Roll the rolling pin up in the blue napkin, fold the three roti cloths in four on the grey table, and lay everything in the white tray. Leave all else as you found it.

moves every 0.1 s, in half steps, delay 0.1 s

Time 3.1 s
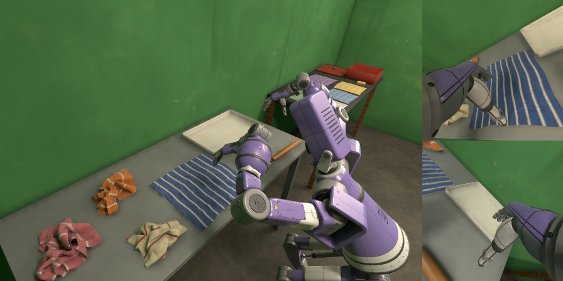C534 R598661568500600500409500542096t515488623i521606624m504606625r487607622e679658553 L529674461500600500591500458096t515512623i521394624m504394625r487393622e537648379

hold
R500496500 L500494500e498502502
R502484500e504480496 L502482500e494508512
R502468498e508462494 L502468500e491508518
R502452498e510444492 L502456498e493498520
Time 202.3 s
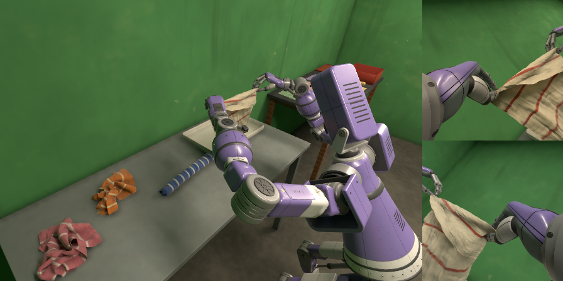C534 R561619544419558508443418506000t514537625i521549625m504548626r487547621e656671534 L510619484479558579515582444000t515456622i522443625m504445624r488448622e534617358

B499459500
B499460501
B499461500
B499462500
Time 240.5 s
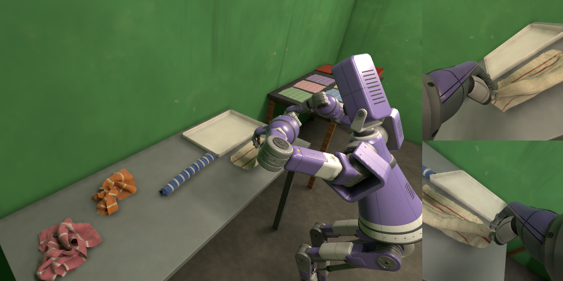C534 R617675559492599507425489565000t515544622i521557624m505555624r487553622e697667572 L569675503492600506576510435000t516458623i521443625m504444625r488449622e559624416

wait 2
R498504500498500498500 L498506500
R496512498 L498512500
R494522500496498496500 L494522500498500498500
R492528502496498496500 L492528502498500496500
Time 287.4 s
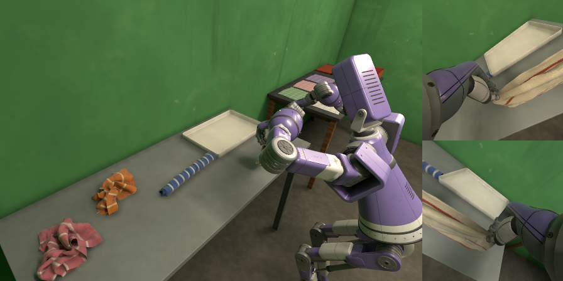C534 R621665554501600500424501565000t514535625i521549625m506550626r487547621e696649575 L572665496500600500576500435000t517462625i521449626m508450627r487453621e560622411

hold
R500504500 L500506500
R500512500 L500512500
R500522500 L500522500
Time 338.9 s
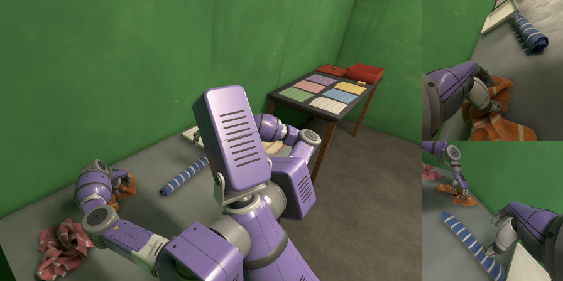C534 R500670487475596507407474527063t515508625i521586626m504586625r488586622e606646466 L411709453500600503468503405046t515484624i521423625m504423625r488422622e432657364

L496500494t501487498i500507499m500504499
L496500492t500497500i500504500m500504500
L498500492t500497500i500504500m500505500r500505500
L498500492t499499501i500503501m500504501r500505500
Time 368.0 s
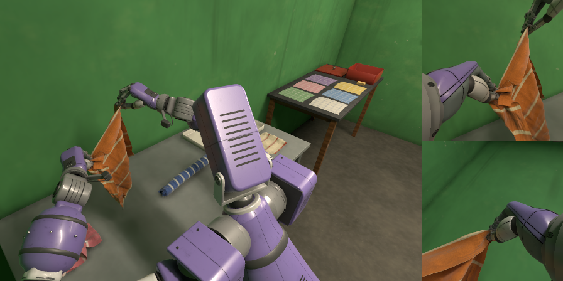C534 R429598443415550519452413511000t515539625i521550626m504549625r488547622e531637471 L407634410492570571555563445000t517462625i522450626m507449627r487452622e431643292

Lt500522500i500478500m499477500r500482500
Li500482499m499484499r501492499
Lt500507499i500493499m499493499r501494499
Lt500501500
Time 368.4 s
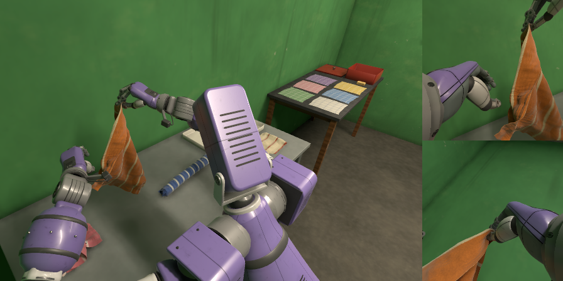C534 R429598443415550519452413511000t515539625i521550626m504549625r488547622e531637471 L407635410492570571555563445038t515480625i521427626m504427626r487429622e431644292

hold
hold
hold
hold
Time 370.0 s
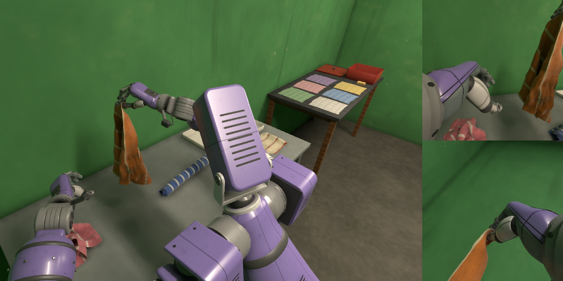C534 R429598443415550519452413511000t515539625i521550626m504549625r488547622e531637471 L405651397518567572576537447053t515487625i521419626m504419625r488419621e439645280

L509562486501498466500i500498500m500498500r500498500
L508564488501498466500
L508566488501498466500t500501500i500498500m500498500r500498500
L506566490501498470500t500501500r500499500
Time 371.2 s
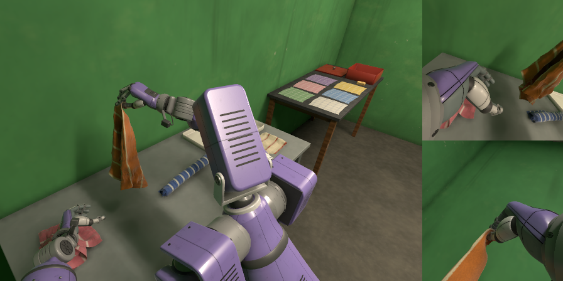C534 R429598443415550519452413511000t515539625i521550626m504549625r488547622e531637471 L409677392544550574586500449060t515490625i521416626m504416625r488415621e441647276

hold
hold
hold
hold
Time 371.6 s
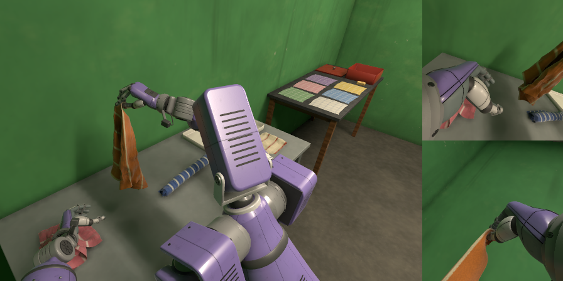C534 R429598443415550519452413511000t515539625i521550626m504549625r488547622e531637471 L409677392544550574586500449060t515490625i521416626m504416625r488415621e441647276

hold
hold
hold
hold
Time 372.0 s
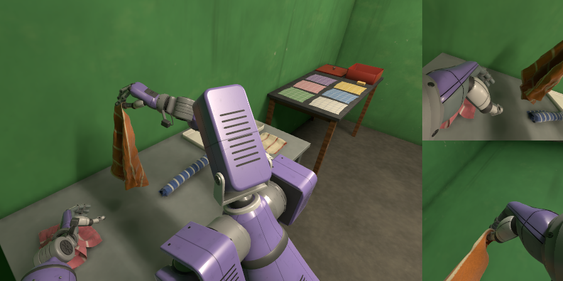C534 R429598443415550519452413511000t515539625i521550626m504549625r488547622e531637471 L409677392544550574586500449060t515490625i521416626m504416625r488415621e441647276

hold
hold
hold
hold
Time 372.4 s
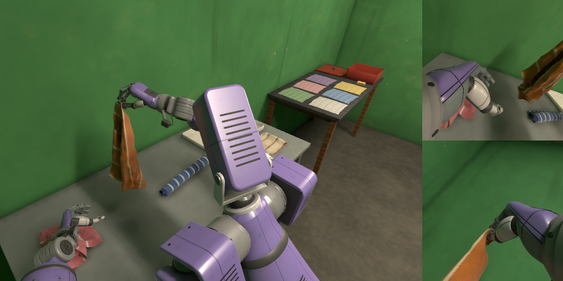C534 R429598443415550519452413511000t515539625i521550626m504549625r488547622e531637471 L409677392544550574586500449060t515490625i521416626m504416625r488415621e441647276

hold
hold
hold
hold
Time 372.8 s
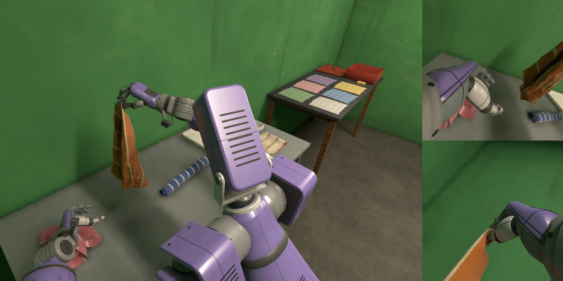C534 R429598443415550519452413511000t515539625i521550626m504549625r488547622e531637471 L409677392544550574586500449060t515490625i521416626m504416625r488415621e441647276

hold
hold
hold
hold
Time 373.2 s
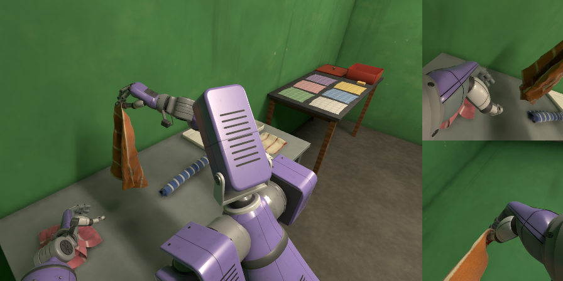C534 R429598443415550519452413511000t515539625i521550626m504549625r488547622e531637471 L409677392544550574586500449060t515490625i521416626m504416625r488415621e441647276

hold
hold
hold
hold
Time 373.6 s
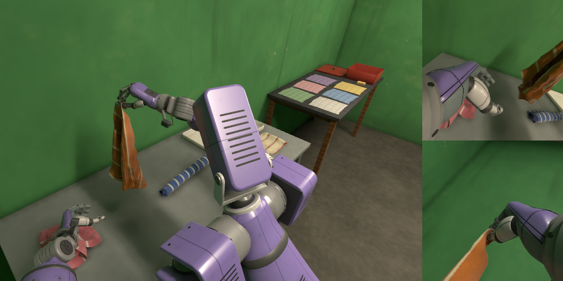C534 R429598443415550519452413511000t515539625i521550626m504549625r488547622e531637471 L409677392544550574586500449060t515490625i521416626m504416625r488415621e441647276

hold
hold
hold
hold
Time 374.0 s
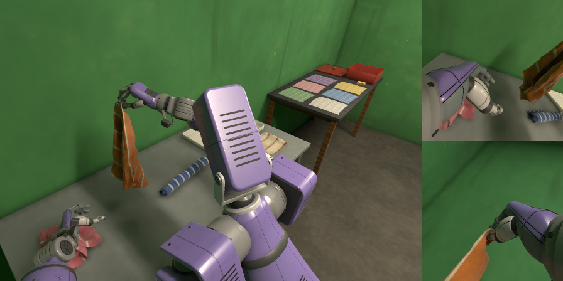C534 R429598443415550519452413511000t515539625i521550626m504549625r488547622e531637471 L409677392544550574586500449060t515490625i521416626m504416625r488415621e441647276

hold
hold
hold
hold
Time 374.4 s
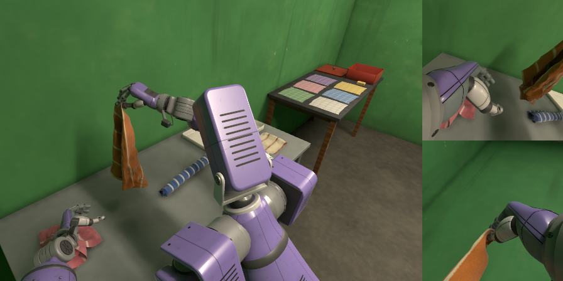C534 R429598443415550519452413511000t515539625i521550626m504549625r488547622e531637471 L409677392544550574586500449060t515490625i521416626m504416625r488415621e441647276

hold
hold
hold
hold
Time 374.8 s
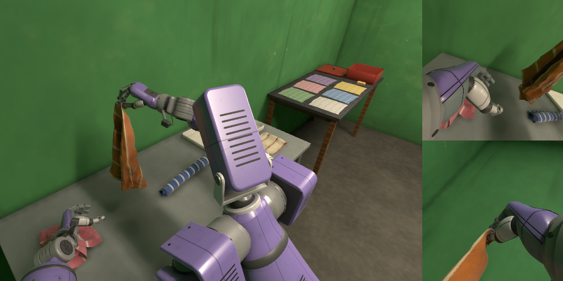C534 R429598443415550519452413511000t515539625i521550626m504549625r488547622e531637471 L409677392544550574586500449060t515490625i521416626m504416625r488415621e441647276

hold
hold
hold
hold
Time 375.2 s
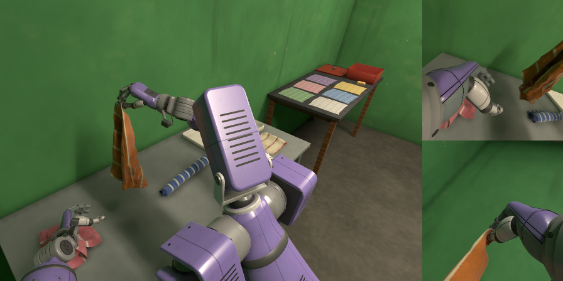C534 R429598443415550519452413511000t515539625i521550626m504549625r488547622e531637471 L409677392544550574586500449060t515490625i521416626m504416625r488415621e441647276

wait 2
L500498506500502500500
L499498514500504498500r500501500
L499496526502508496500t501496500i500502500m500501500
L497494536504512496500t500499500m500502500
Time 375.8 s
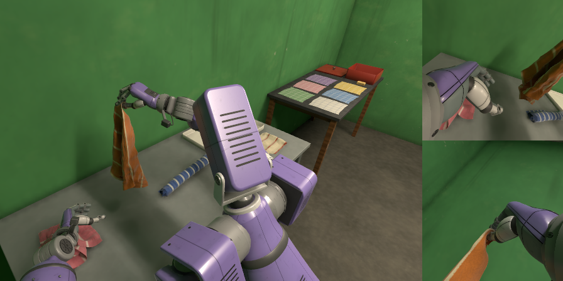C534 R429598443415550519452413511000t515539625i521550626m504549625r488547622e531637471 L409677393545550574586500448060t515490625i521416626m504416625r488415621e441648278

L496492544506516496500t500494500i500503500r500501500
L496492548506516496500t500500499i500501500r500501500e470512545
L498490552506516494500t500497500i500502500m500501500r500501500e470516551
L498490552506516494500t500501500i500501500r500502500e472518553
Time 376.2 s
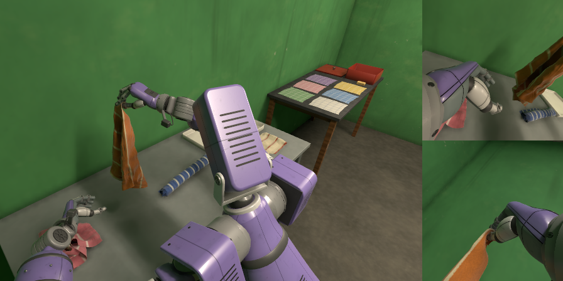C534 R429598443415550519451413511000t515539625i521550626m504549625r488547622e531637471 L409675401554546571580499440054t515486625i521418626m504417625r488417621e435651285

L498494550506516494500m500501500
L496492550506516496500
L496492548504516496500m500501500
L498492542504514496500
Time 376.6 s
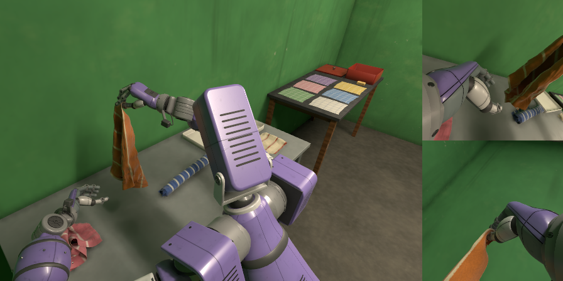C534 R429598443415550519452413511000t515539625i521550626m504549625r488547622e531637471 L409673412564541566572499431053t515487625i521419626m504418625r488418621e429655297

L499494532504510498500
L499496520502504498500
hold
L500500502500500500500
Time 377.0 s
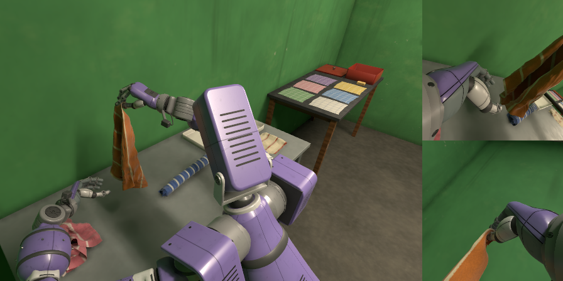C534 R429598443415550519451413511000t515539625i521550626m504549625r488547622e531637471 L409672418569538561566500425053t515487625i521419626m504419625r488418621e427658305

hold
hold
L506500498502498498500
L512502496502496498500
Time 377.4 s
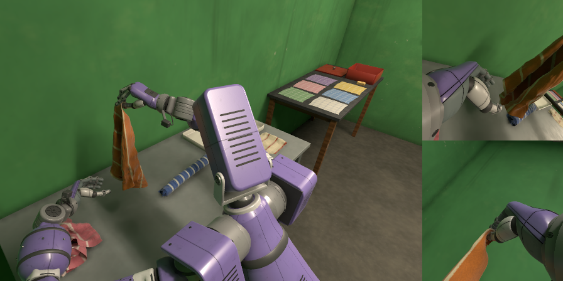C534 R429598443415550519452413511000t515539625i521550626m504549625r488547622e531637471 L409672419569538561566500425053t515487625i521419626m504419625r488418621e427658305

L524504493502492498500
L534504493502490498500
L540506494504488496500
L540508498504490496500
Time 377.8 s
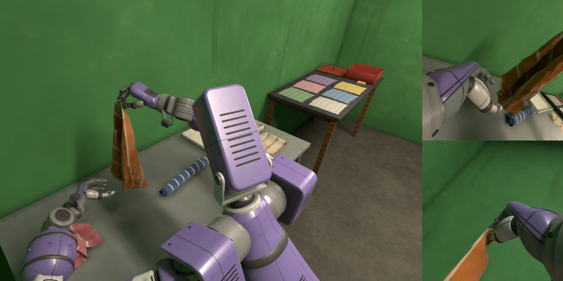C534 R429598443415550519452413511000t515539625i521550626m504549625r488547622e531637471 L414672418566536566571500429053t515487625i521419626m504419625r488418621e428657301

L534508503502494498500
L528506511
L525506515
L523508517500500500500
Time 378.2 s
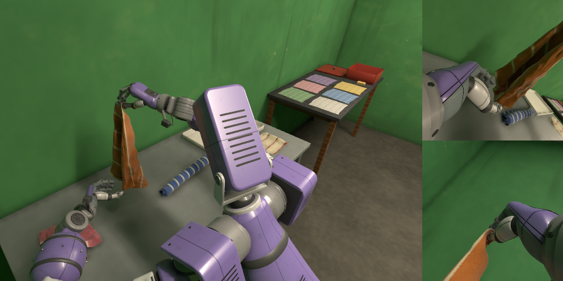C534 R429598443415550519452413511000t515539625i521550626m504549625r488547622e531637471 L421674419564534569573500432053t515487625i521419626m504419625r488418621e429657298

L521506517
L519506517
L517506517
L515506517
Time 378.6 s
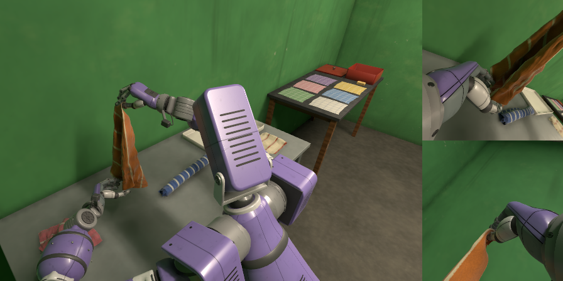C534 R429598443415550519452413511000t515539625i521550626m504549625r488547622e531637471 L425675423564534569574500432053t515487625i521419626m504419625r488418621e428656300

L512506512
L508504508
hold
hold
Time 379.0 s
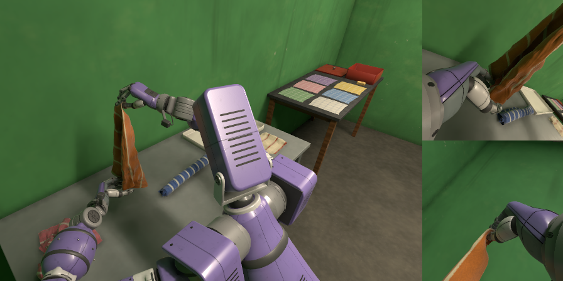C534 R429598443415550519452413511000t515539625i521550626m504549625r488547622e531637471 L427676425564534569573500432053t515487625i521419626m504419625r488418621e427656302

hold
hold
hold
hold
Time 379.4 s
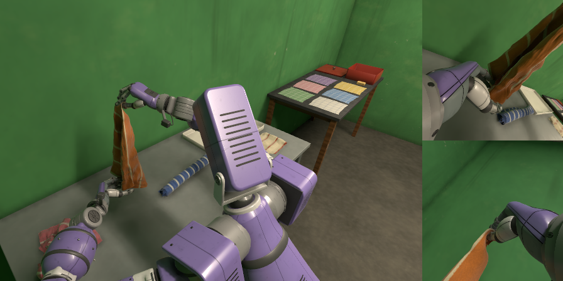C534 R429598443415550519452413511000t515539625i521550626m504549625r488547622e531637471 L427676425564534569573500432053t515487625i521419626m504419625r488418621e427656302

hold
Lt500498500i500503500m500503500r500503500
Lt500495500i500505500m500505500r500505500
Li500505500m500505500r500505500
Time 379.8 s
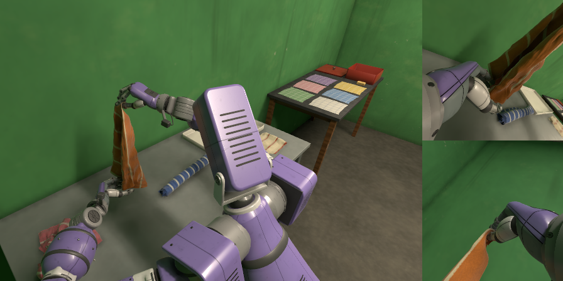C534 R429598443415550519452413511000t515539625i521550626m504549625r488547622e531637471 L427676425564534569573500432051t515486625i521420626m504420625r488420621e427656302

Lt500496500i500506500m500505500r500505500
Lt500496500i500506500m500505500r500505500
Lt500496500i500506500m500505500r500505500
Lt500496500i500506500m500505500r500505500
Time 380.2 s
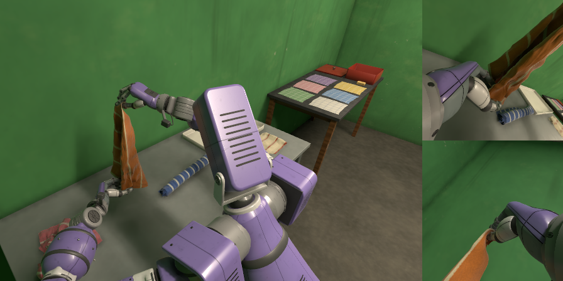C534 R429598443415550519452413511000t515539625i521550626m504549625r488547622e531637471 L427676425564534569574500432039t515481625i521428626m504427625r488426621e427656302

Lt500495500i500506500m500505500r500505500
Lt500495500i500506500m500505500r500505500
Lt500495500i500506500m500505500r500505500
Lt500495500i500506500m500505500r500505500
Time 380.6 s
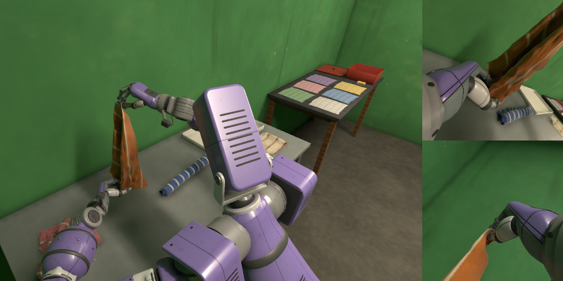C534 R429598443415550519452413511000t515539625i521550626m504549625r488547622e531637471 L427676425564534569574500432026t515475625i521435626m504433625r488433621e427656302

Lt500495500i500506500m500505500r500505500
Lt500495500i500506500m500505500r500505500
Lt500495500i500507500m500505500r500505500
Lt500494500i500507500m500505500r500505500
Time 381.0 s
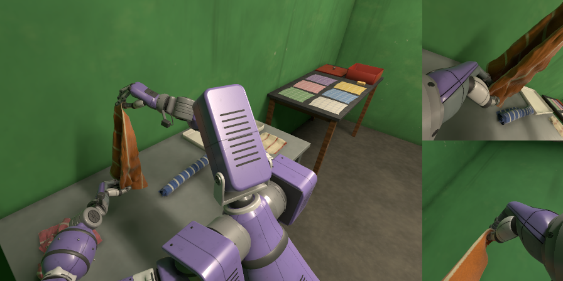C534 R429598443415550519452413511000t515539625i521550626m504549625r488547622e531637471 L427676425564534569573500432014t515470625i521442626m504439625r488439622e427656302

Lt500494500i500507499m500505500r500505500
Lt500494500i500507499m500505500r500505500
Lt500494500i500506499m500505500r500505500
Lt500494500m500506500r500505500
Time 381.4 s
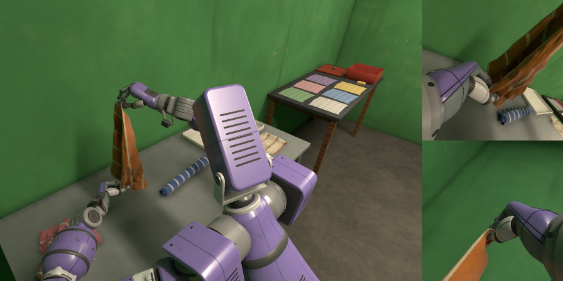C534 R429598443415550519452413511000t515539625i521550626m504549625r488547622e531637471 L427676425564534569573500432001t515464625i521450626m504445626r488445622e427656302

Lt500492499m500506500r500505500
Lt500491499m500506500r500505500
Lt501489496i499505498m500502498r500504500
Lt502477491i498513495m501505496
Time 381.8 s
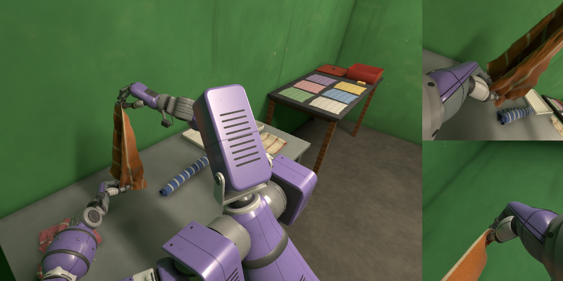C534 R429598443415550519452413511000t515539625i521550626m504549625r488547622e531637471 L427676425564534569573500432000t515462626i522449626m504451626r488451622e427656302

Lt504466483i497520491m501509494
Lt505464482i497522490m501510495
hold
hold
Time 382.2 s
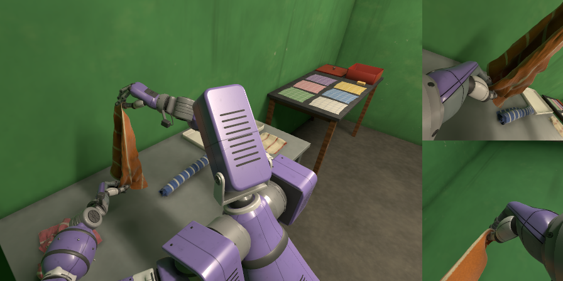C534 R429598443415550519452413511000t515539625i521550626m504549625r488547622e531637471 L427676425564534569573500432000t514456624i522448626m502453624r488453622e427656302

hold
hold
Lt506470484
hold
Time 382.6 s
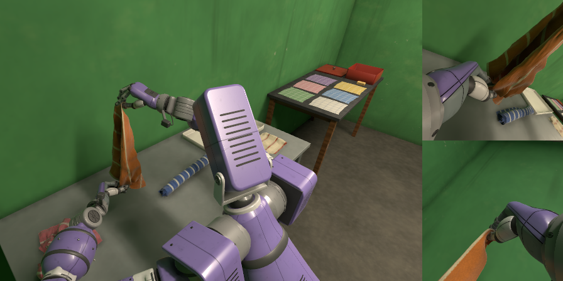C534 R429598443415550519452413511000t515539625i521550626m504549625r488547622e531637471 L427676425564534569573500432000t513455624i521448626m502453624r488453622e427656302

hold
hold
R502500504 L496498498498498504500
R504500508500502498500 L490494496498496508500
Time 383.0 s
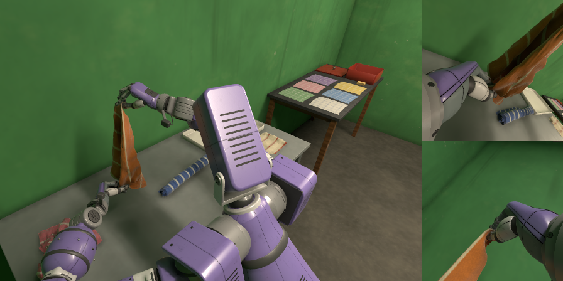C534 R429598443415550519452413511000t515539625i521550626m504549625r488547622e531637471 L427676425564534569574500432000t513455624i521448626m502453624r488453622e427656302

R509500514 L480488491497496516500e498466494
R511502520500504496500 L474484487495494522500e500460488
R513504527498506496500 L471476485493492528500e503454484
R515506529498506496500 L471474483493492532500e505460484
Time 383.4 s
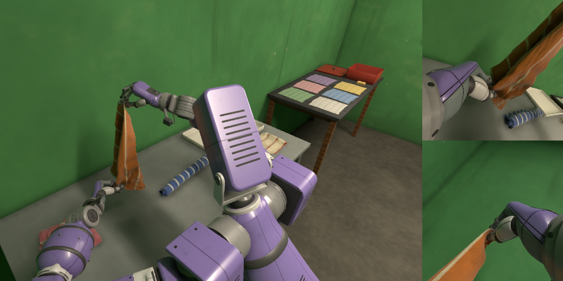C534 R431598446417551520450414512000t515539625i521550626m504549625r488547622e533637472 L422674423556543570576507435000t513455624i521448626m502453624r488453622e427650300

R517508531498506496500 L469472483493492532500e504464488
R517508531500506494500 L469470485493492532500
R517510531500508494500 L472468489493492532500
R517512529498508494500 L474466491493492532500
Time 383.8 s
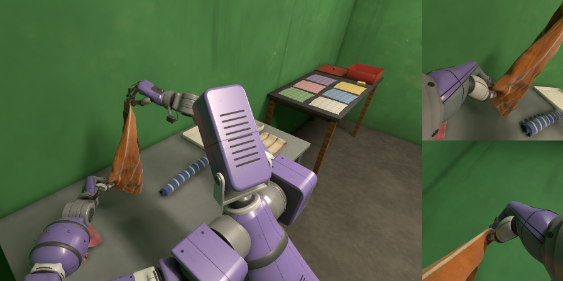C534 R434600453420554524448416515000t515539625i521550626m504549625r488547622e537637473 L416668419541558570576521439000t513455624i521448626m502453624r488453622e428643298

R517514529498508494500 L476466493493490532500
R517512531498506496500 L480464497493490532500
R517514531498506496500 L486462501495492532500
R519516531498508494500 L488460506495492532500
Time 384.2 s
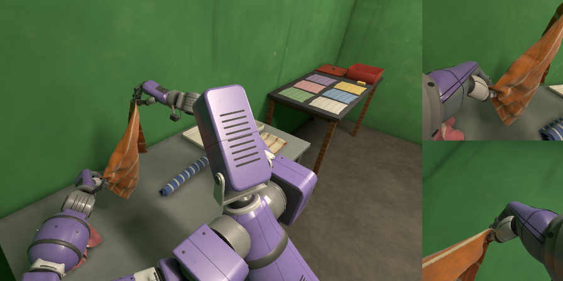C534 R437603459423557527446418519000t515539625i521550626m504549625r488547622e540638475 L410662418522569569574535442000t513454623i521448626m502453624r488453622e429641296

R519518529498508494500 L490460506493492530500
R519518531498508494500e528500507 L490458506493492530500
R519520531496508494500 L492454508493492530500
R519522531496508494500 L494454510493492530500
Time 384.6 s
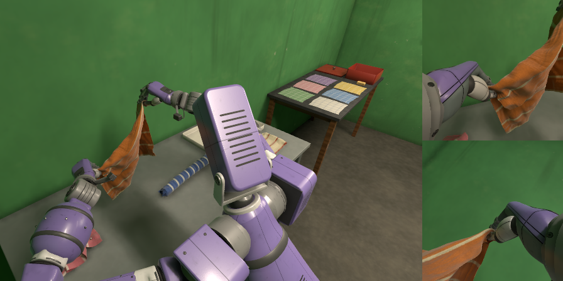C534 R441606466427561531444421523000t515540625i521550626m504549625r488547622e545639476 L407653419502575566568547444000t513454623i521448626m502453624r488453622e428638298

R519528529496506494500 L494452510495492530500
R521530531498508494500 L492448508495492530500
R521530531498508494500 L494446508493492528500e497472522
R521532531496508492500 L494444508493492528500e499466522
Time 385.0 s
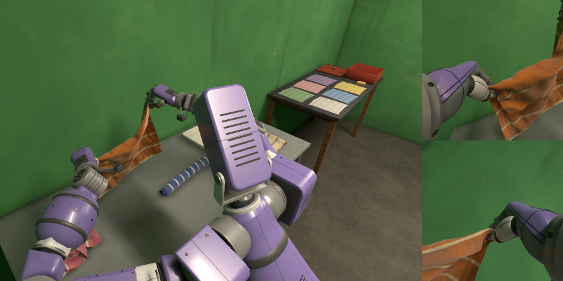C534 R445611471430564532442423527000t515540625i521551626m504549625r488547622e550640477 L405645421485576563561557445000t513454623i521448626m502453624r488453622e427635302

R519534531496508492500 L494442510493492530500
R521534531496508494500 L494442510495492528500
R519532529496508494500 L494442510495492526500
R517532525496506494500 L496448508495494524500
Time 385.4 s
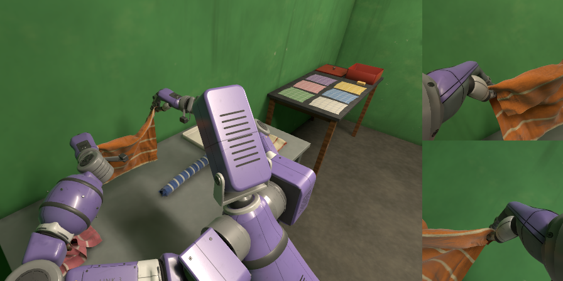C534 R450619478436568535440427533000t515540625i521551626m504549625r488547622e555643478 L403631422465574558551567446000t513454623i521448626m502453624r488453622e427629307

R511524516498504496500 L498460504495496518500
R510516512498504498500 L498476502498498512500
L498488502
R502502502 L498496502500498502500
